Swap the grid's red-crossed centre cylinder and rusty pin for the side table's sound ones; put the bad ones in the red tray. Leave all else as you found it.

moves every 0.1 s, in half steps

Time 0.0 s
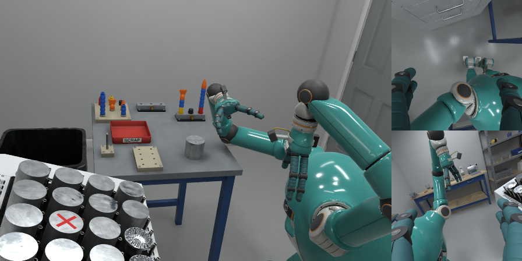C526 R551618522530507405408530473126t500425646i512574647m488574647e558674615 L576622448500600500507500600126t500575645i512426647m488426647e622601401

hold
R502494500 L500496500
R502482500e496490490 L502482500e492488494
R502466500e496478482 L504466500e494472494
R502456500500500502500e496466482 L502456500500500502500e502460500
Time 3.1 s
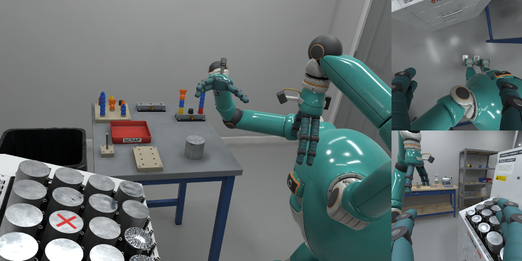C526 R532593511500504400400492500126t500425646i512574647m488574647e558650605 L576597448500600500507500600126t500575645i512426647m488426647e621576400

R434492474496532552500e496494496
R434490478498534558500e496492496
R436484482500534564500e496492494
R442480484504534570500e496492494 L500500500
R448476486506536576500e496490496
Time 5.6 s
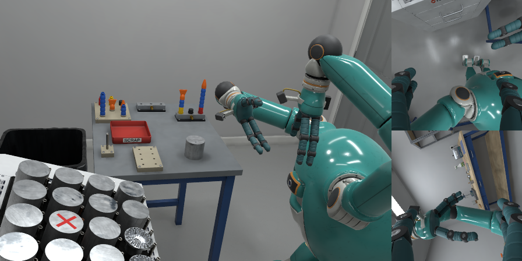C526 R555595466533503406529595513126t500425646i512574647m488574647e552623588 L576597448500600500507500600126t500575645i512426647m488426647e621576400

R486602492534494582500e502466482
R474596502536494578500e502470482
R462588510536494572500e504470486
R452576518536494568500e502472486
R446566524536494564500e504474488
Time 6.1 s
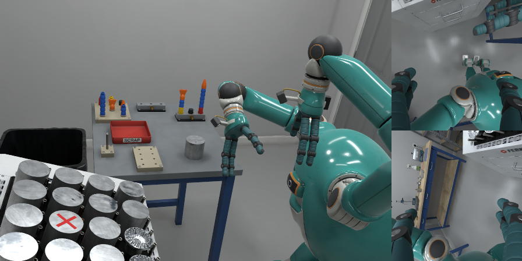C526 R547625467514557419452575545126t500425646i512574647m488574647e552615584 L576597448500600500507500600126t500575645i512426647m488426647e621576400

R442556528536494558500e504476488
R440542530536496554500e504476486
R440534532534498550500e504478486
R444522532530498544500e504480488
R446514532530498540500e504484492
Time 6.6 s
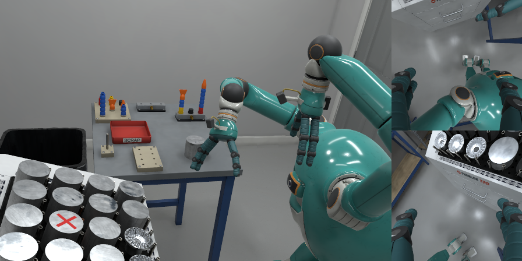C526 R531637475485579440425530559126t500425646i512574647m488574647e553610582 L576597448500600500507500600126t500575645i512426647m488426647e620576401

R452508530528498536500e504484492
R456504530524500530500e504484492
R462500526520502526500e504486494
R468498522518502522500e504488496
R476496518516500518500e502492494
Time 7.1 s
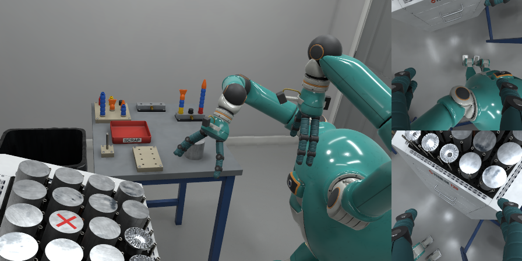C526 R518638484461582459421493561126t500425646i512574647m488574647e554606580 L576597448500600500507500600126t500575645i512426647m488426647e620576400

R480494514512500514500
R486496510508500510500
R492498506
hold
R500500502500502500500
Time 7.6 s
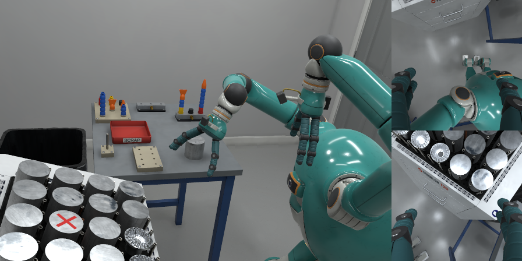C526 R514637487453581465422481560126t500425646i512574647m488574647e555605579 L576597448500600500507500600126t500575645i512426647m488426647e621576400

hold
hold
hold
B502502500
B507507500
B512512501
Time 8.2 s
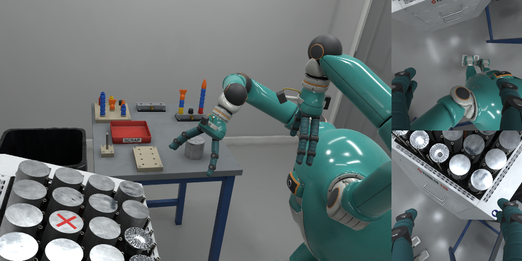C526 R513637487453581466423480561126t500425646i512574647m488574647e553605578 L575597448500600499507501600126t500575645i512426647m488426647e619576399

B516516501
B520520501
B523523501
B527527501
R498502498 B530530502
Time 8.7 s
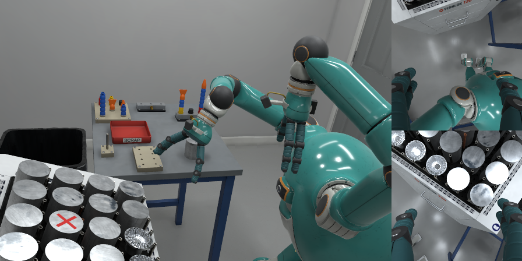C526 R502637477453581466423481560126t500425646i512574647m488574647e541605567 L565597438500600499507501600126t500575645i512426647m488426647e607576388

B533533502
B534535502
B536536502
B537536502
B536536502
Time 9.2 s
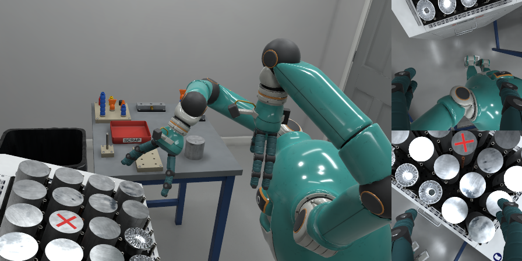C526 R480637455453581465422481560126t500425646i512574647m488574647e520605548 L543597417500600500506500600126t500575645i512426647m488426647e588576370

B536537502
B535536502
B534534501
B532531501
B529528502
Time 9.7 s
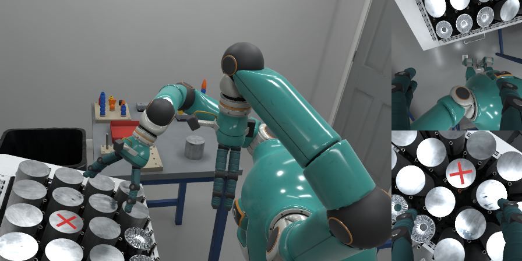C526 R460637436453581465422481559126t500425646i512574647m488574647e499605530 L522597398500600500505500600126t500575645i512426647m488426647e568576352

B525526502
B522523501
B518518501
B514514501
B510509500
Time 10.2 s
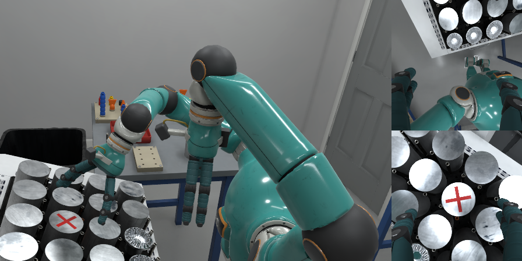C526 R448638425454581465421481559126t500425646i512574647m488574647e487605518 L511597387500600500505500600126t500575645i512426647m488426647e557576341

B505505500
hold
hold
hold
hold
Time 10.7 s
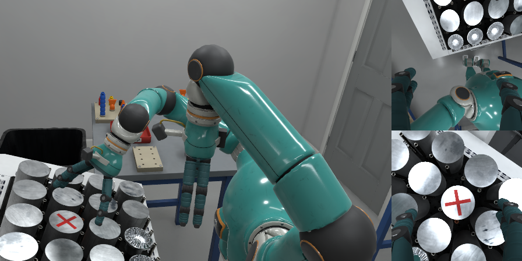C526 R447637424454581465421481559126t500425646i512574647m488574647e485605517 L510597386500600500505500600126t500575645i512426647m488426647e555576340

hold
hold
hold
R498504500t500504500i500496500m500496500
R496508498t500512500i500488500m500488500
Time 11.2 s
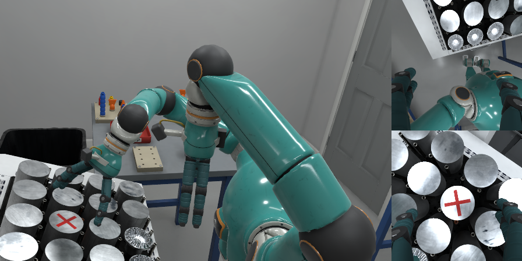C526 R447638424454581465421481559126t500428646i512571647m488571647e485605517 L510597386500600500505500600126t500575645i512426647m488426647e555576340

R494508498t500512500
R494508498t500510499i500489499m500489499
R494508498t500507500i500490500m500490500
R494508498500498500500t500506500i500496500m500496500
R494508498t500505500i500496500m500496500
